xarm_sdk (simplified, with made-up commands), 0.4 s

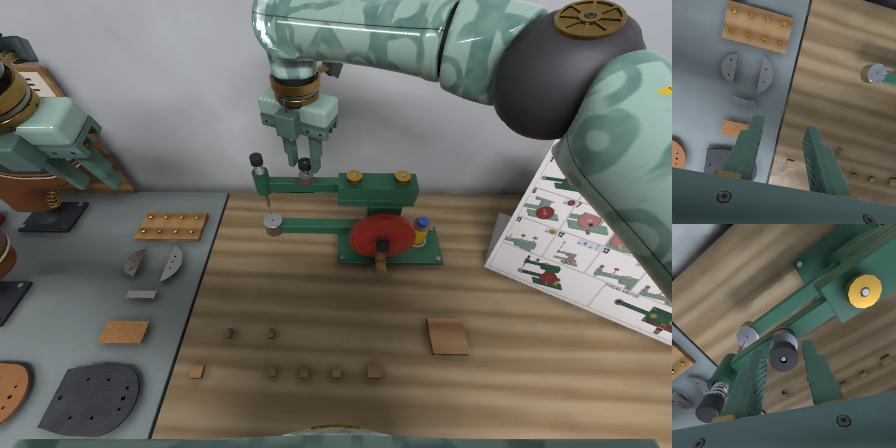R 532 56 266, 0 0 -100, -40 -92 0, 34. L 428 336 322, 21 0 -98, 0 -100 0, 37. Base. Head 0 52. Camera 129 0 604, 61 0 -79, 0 -100 0
right.set_servo_cartesian([531.7, 55.8, 265.6, 179.9, 0.0, -23.3])
right.set_gripper_position(261)
left.set_servo_cartesian([427.8, 335.9, 321.9, 179.8, -11.9, -0.1])
left.set_gripper_position(289)
base.move(0.0, 0.0, 0.0)
head.move(0.0, 52.1)

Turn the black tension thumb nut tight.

right.set_servo_cartesian([531.2, 56.6, 265.2, 180.0, 0.1, 29.0])
left.set_servo_cartesian([427.6, 335.7, 322.0, 179.9, -11.9, -0.1])
base.move(0.0, -0.1, 0.0)
